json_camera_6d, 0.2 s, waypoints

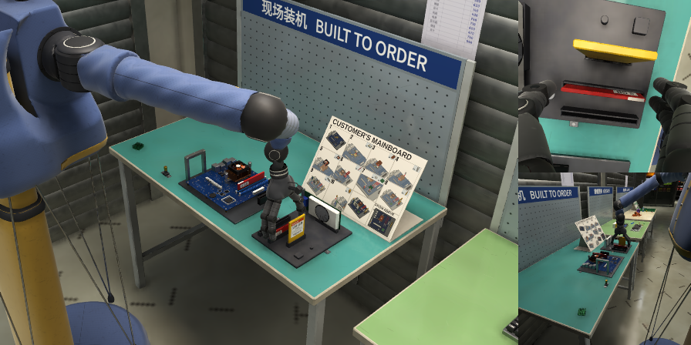R 89 170 2059, 13 91 40, -69 38 -62, 141, tips 0 -83 177, 15 80 178, -15 81 178. Base. Camera 1309, 1 -84 -54
{"arm": {"position": [0.089, 0.170, 2.059], "rotation": [0.715, 0.194, -0.672, -0.687, 0.375, -0.623], "gripper": 0.141, "thumb": [0.000, -0.083, 0.177], "index": [0.015, 0.080, 0.178], "middle": [-0.015, 0.081, 0.178]}, "base": [0.000, 0.000, 0.000]}

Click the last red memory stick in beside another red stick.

{"arm": {"position": [0.088, 0.178, 2.064], "rotation": [0.715, 0.196, -0.671, -0.686, 0.378, -0.621], "gripper": 0.142, "thumb": [0.000, -0.083, 0.177], "index": [0.015, 0.080, 0.179], "middle": [-0.015, 0.081, 0.178]}, "base": [-0.001, 0.000, 0.000]}
